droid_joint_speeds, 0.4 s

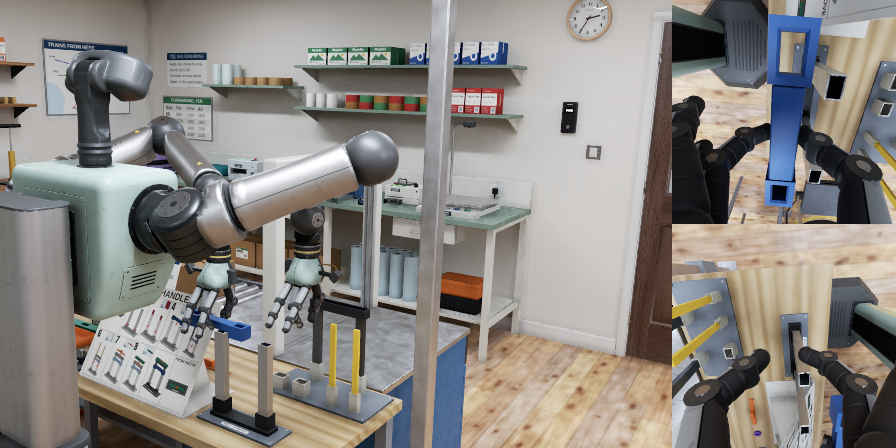R joints 128 53 -127 133 -71 13 -16, 399 -259 306, 0 0 -100, -100 -2 0, 26, tips 0 -23 145, 23 102 129, 0 21 147, -23 103 129. L joints 112 -1 -104 120 -66 13 31, 315 -63 278, -3 0 -100, 100 0 -3, 18, tips 0 19 144, 23 -79 145, 0 -16 146, -23 -78 145. Torso joints 815. Base. Camera -734 -1112 814, 81 55 -20, 57 -82 2

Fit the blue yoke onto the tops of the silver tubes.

[0.01, 0.01, 0.00, 0.01, 0.00, 0.00, 0.00, 0.79, 0.000, -0.003, 0.000, 0.000, 0.000, 0.000, 0.000, 0.000, 0.000, 0.000, 0.000, 0.000, 0.00, -0.01, 0.01, 0.00, 0.00, 0.00, 0.01, 0.97, 0.000, 0.000, 0.000, 0.000, 0.000, 0.000, 0.000, 0.000, 0.000, 0.000, 0.000, 0.000, 0.000, -0.002, 0.000, 0.000]
